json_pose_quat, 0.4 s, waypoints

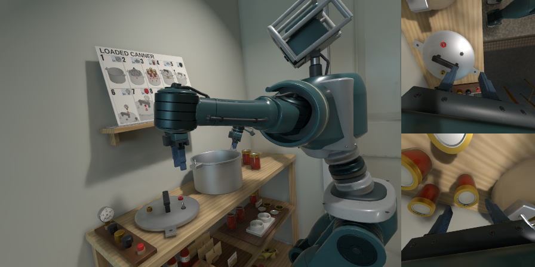R 524 -190 118, 27 19 -94, -59 81 0, 76. L 395 329 202, -2 1 -100, -94 35 2, 50. Base. Camera -151 789 397, 68 -73 -13, -74 -67 -12
{"right": {"position": [0.524, -0.190, 0.118], "rotation": [0.160, -0.306, 0.937, 0.051], "gripper": 0.076}, "left": {"position": [0.395, 0.329, 0.202], "rotation": [0.005, 0.570, -0.822, -0.006], "gripper": 0.050}, "base": [0.000, 0.000, 0.000]}

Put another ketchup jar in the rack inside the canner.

{"right": {"position": [0.524, -0.189, 0.077], "rotation": [0.160, -0.305, 0.937, 0.051]}, "left": {"rotation": [0.004, 0.570, -0.822, -0.006]}}
